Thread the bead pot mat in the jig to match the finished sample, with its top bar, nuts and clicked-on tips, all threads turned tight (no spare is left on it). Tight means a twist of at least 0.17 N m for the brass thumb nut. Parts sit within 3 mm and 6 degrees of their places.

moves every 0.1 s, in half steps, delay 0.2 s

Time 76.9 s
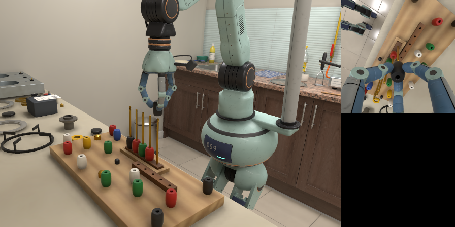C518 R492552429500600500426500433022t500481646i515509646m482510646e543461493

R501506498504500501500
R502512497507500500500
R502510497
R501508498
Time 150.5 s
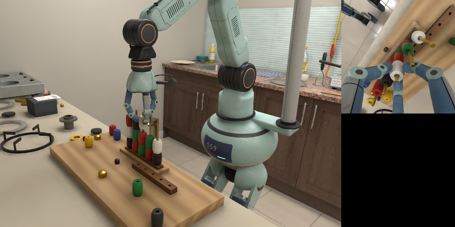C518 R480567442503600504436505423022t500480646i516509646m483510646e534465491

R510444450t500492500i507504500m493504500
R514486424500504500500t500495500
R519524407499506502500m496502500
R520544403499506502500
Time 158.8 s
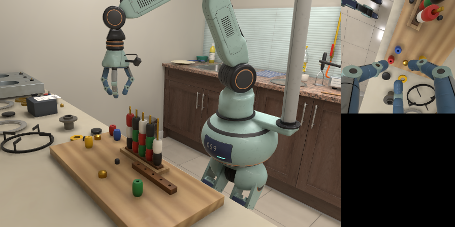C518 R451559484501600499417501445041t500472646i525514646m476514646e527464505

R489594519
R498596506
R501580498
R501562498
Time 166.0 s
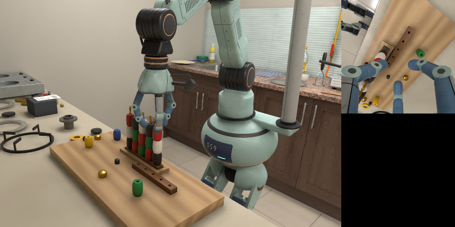C518 R491564414500600501427501432044t500470646i526515646m474515646e536468481

R500598500
R500592500
R502578501
R502554501
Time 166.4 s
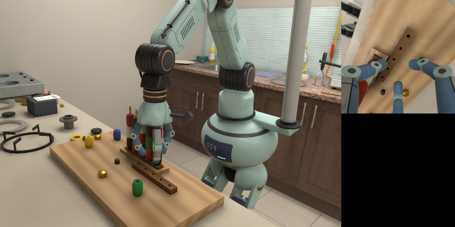C518 R490585413500600500426500432045t500469646i526515646m473516646e531475474

R500530503
hold
R500500500
hold
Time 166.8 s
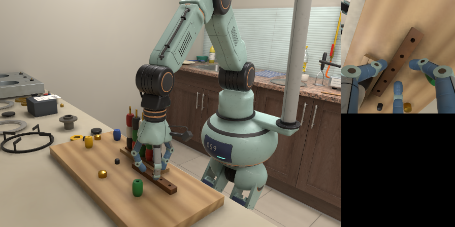C518 R491595413500600500426500432045t500469646i526515646m473516646e528480470

R500502497t500504500i496498500m504498500
R497516498500502500500
R497530498t500504500m504498500
R498530499t500504500i496498500m504498500
R500520500t500502499i497498499m503498499
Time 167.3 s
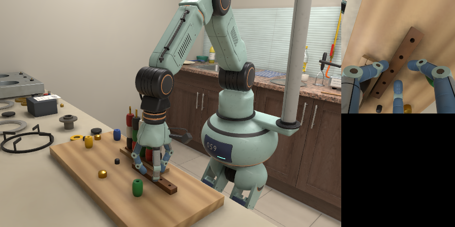C518 R490597413500600500426500433039t500473646i523514646m476514646e528480469

R500508500t500506498i493495497m507495497
Rt500507498i492495497m508495497
Rt500508498i492495497m508495497
R501502498t500509497i494495497
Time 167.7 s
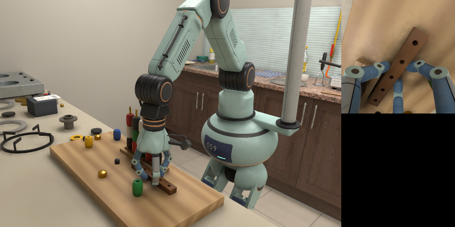C518 R490601412500600500426500433031t500475646i519512645m481512645e527483467

R506500492t500511496i494493497m506494497
R514500485t500512496i495492497m505493497
R515500484t500513495i494491497m506492497
R514500485m506491496
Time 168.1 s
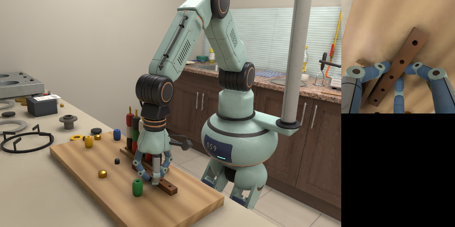C518 R491601411500600500426500433025t500476646i514511644m485511644e527483467

R510500490i495491497m505490497
Rt500510496i500492498m500492498
Rt500508497i503494500m496494500
Rt500506498i506496501m495496501
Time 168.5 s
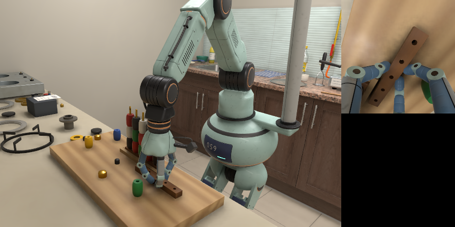C518 R494601409500600500426500433023t500476646i513511644m487511644e528483465

Rt500505499i504498501m497498501
R500498500t500502499i500499500m500499500
R499492502t500499500i498500499m501500499
R498470503t500497499i500501499m499501499
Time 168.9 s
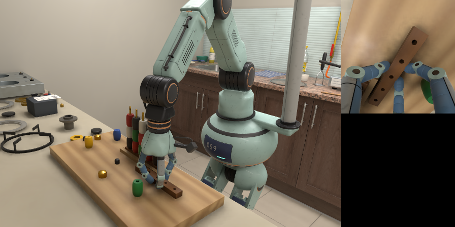C518 R494601409500600500426500433027t500475647i516511645m484511645e528483465

R494454505t500496499i503502499m497502499
R490472510t500494500i510504501m491504501
R489500512t500497500m491503502
R492508507i508502502m493502502
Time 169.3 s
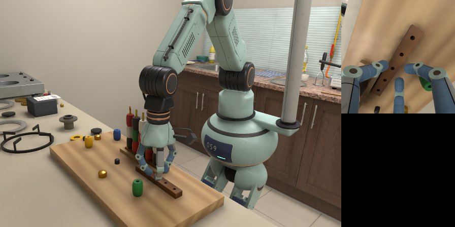C518 R493594409500600500426499433031t500471646i517513644m483512644e529480468

R498504503m496501501
hold
hold
R500516500t500505500i496498500m503498500
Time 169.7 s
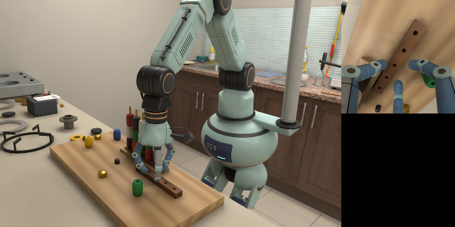C518 R491595411500600500426500433044t500469646i526515646m475515646e529480469

R500530500t500509500
R500530500t500504500i496498500
R500518500t500504500i496498500m503498500
R500510500t500498500i496497500m503498500
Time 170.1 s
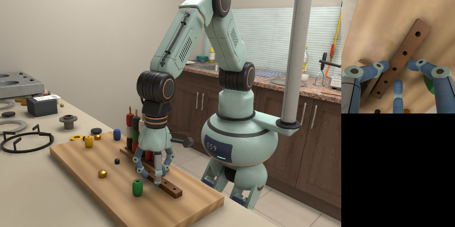C518 R491599411500600500426500433037t500475646i523514646m477514646e528482467

Rm503498500
Rt500505498i495496498m505497498
R502500501t500515494i485490491m515491492
Rt500523490i476485484m524486485
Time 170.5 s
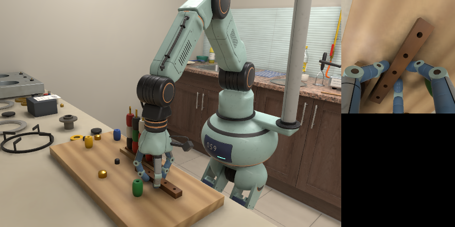C518 R491601411500600500426500433033t500473646i520512647m480512646e527483466

Rt500523489i478485485m522485486
Rt500525488i486485490m513486491
R500496500t500523489i489487491m510488492
R500478500t500521491i491488493m508489494
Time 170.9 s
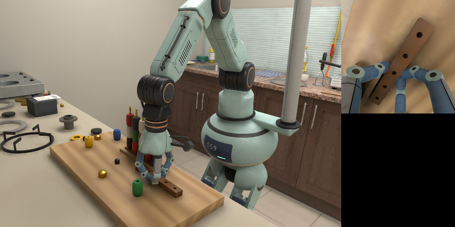C518 R492601411500600500426500433016t500476646i506510640m494510640e527483467

R500456500t500519492i493489494m506490495
R498428499t500517493i495490495m504491496
R498408503t500516494i496491497m503492497
R495396506t500514494i498492497m501493498
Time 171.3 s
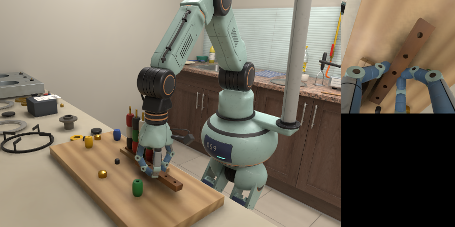C518 R492594411500600500426500433016t500476646i506510641m494510641e529481468

R492396511t500513495i499493498m500493499
R489398519t500512495i501493499m498494499
R485404526t500511496i502494500m497495500
R477416545t500510496
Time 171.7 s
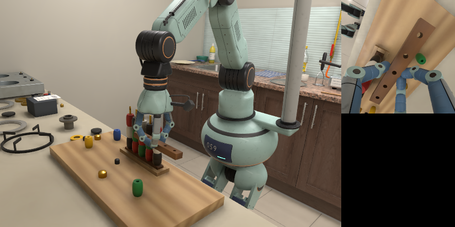C518 R490572413500600500426499433017t500476646i506511641m493511641e533472477

R468434563i503495500
R459462579m497496500
R455488588i503495500
R462504574
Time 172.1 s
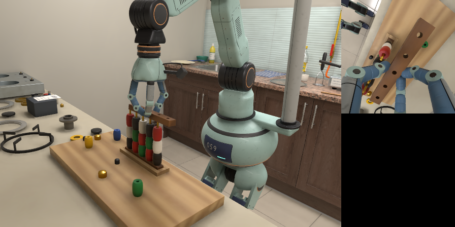C518 R484555424500600499426499433018t500476646i507511642m492511641e537466486

R472508554i501494499m499494500
R484506528t500512496i499493499m501494499
Rt500512495i499493498
hold
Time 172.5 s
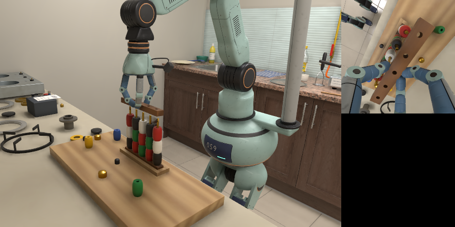C518 R477556439500600500426500433018t500476646i508511642m491511642e537463493

Rt500511496i501494499m499495499
Rt500509496i503495500m498495500
R503504502502500497500m498496500
R506506505505502494500t500509497i503496501
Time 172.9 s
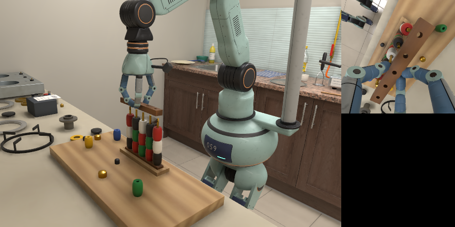C518 R477556439500600500426500433018t500476647i507511642m491511642e537463494

R505508504506502495500i502495500
R505508506506500495500t500511496i500494499m500495499
R506508505505500494500t500510496
R506506505505502494500t500509496i501496499m498496500
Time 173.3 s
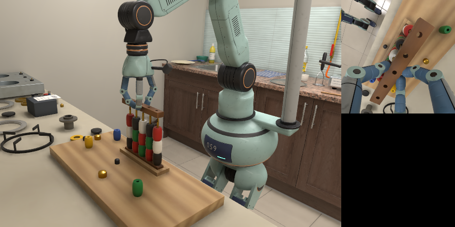C518 R478557440503600504425505434019t500476647i509511642m491511642e535464493

R503506502t500508497i502496500m497496501
R500508500501500498500
R500508500t500509497i501496500m498496500
R500510500m500496499
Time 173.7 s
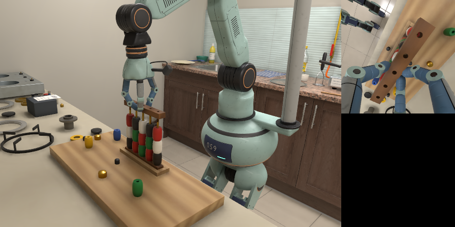C518 R479559441507600506425509434019t500476647i509511642m490511642e534465491

R500512500
R500510500t500508497i501496500m499496500
R502510501i502497500m498497500
R502512501t500507497
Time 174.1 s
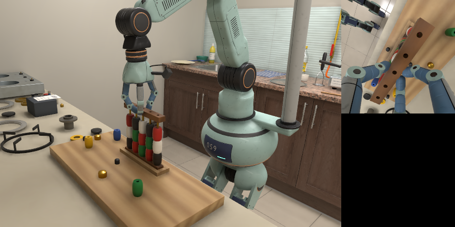C518 R479561441507600507425510434019t500476647i509511643m490511642e533466491

R500512500
R498510499i501496500m499497500
R500510500t500509497i499496499m501496499
R500510500t500511496i499493499m501494499
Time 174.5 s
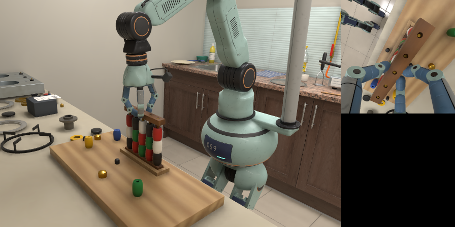C518 R479564441507600507425510434020t500476647i509511643m490512643e533466490

R500512500
R500512500t500510496i500494499m500494499
Rt500509496i501495499m499495499
R500500500t500508497i502496500m498496500
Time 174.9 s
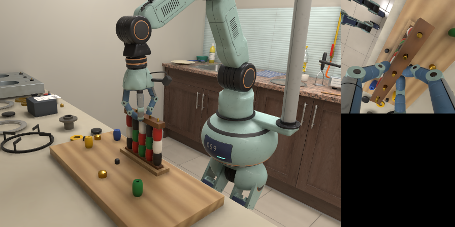C518 R479566441507600507425510434019t500476647i509511643m490511643e532467489

Ri503496500m497497501
hold
Ri502496500
hold
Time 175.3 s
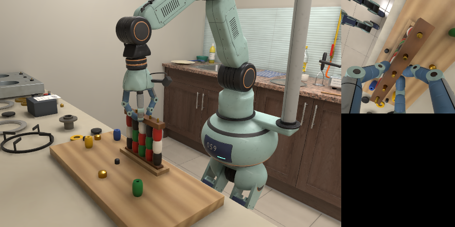C518 R479566441507600506425510434020t500476647i510511643m489511643e532467489

hold
Rt500507497i501497500m499497499
R500498500t500504499i501498500m500498500
R500490500t500499500i501500500m499500500
R498466499t500498500i502501500m498501500
R494446495t500496499i504502500m496502500
R475454477499500502500t500495500i510504502m490504502
R455476457498498503500t500496500i511503503m490503503
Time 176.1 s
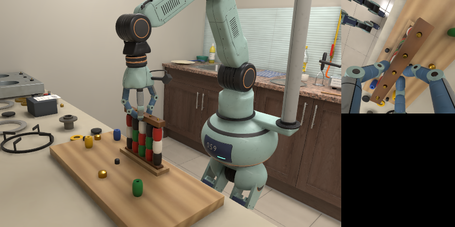C518 R479563441507600506425510434023t500474647i511512643m488512643e533466490

R443516446496498505500t500499500i510502503m491502503
R442548444496500505500i507501502m494500502
R444564448495500506500i504500501
R448566452494498505500m498500500
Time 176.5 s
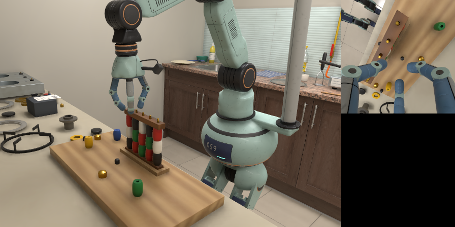C518 R470558433505600505426507434039t500469647i521515645m478515646e528470486

R453572455494498505500
R459582462495500506500i501500500m499500500
R469588472
R480590480
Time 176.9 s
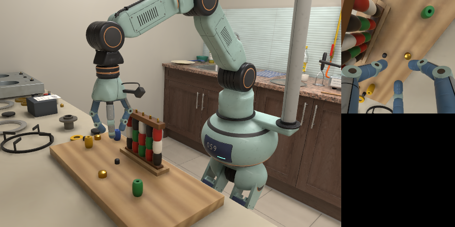C518 R459572422502600502426503433043t500470647i525515646m475515646e518482476

R490578490
R497558498
R499532502
R500508500
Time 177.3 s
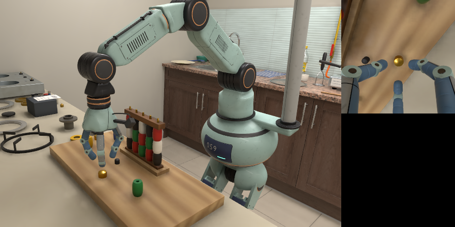C518 R454590417501600501426501433043t500470647i526515646m474515647e511492470

hold
hold
R499516502t500505500i496498500m504498500
R499532502
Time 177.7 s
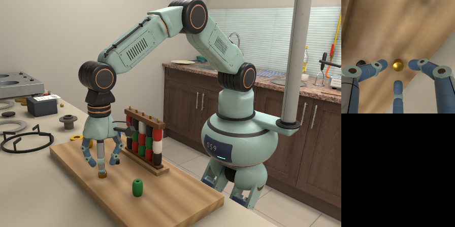C518 R454595417500600501426501433043t500470647i526515646m474515647e511494469

R500530500t500505500i496498500m504497500
R500520500t500505500i496498500m504497500
R500510500t500505500i496497500m504497500
Rt500505500i496497500m504498500
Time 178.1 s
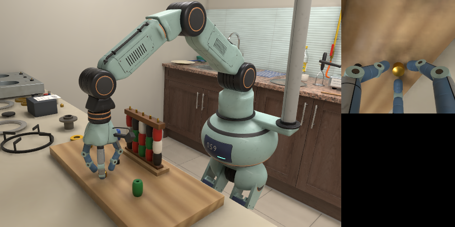C518 R454599417500600501426501433035t500475646i522513646m478513647e509496469

Rt500505500i496497500m505498500
Rt500505500i496498500m505498500
Rt500505500i496498500m505497500
Rt500501499i499499499m502499499
